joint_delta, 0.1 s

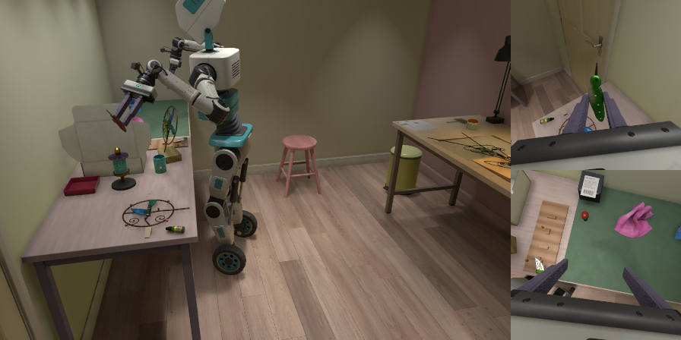R joints 97 68 -78 125 -88 87 -146, 431 -247 1073, 31 14 -94, 41 -91 0, 128. L joints 120 127 -83 126 44 -97 63, 207 723 1160, 25 77 -59, 97 -18 18, 34. Torso joints 397. Base. Camera -531 1921 1579, 17 -88 -43, -98 -18 -2

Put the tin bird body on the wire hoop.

R499500499501498499501500 L519543459455498503556496 B500500500
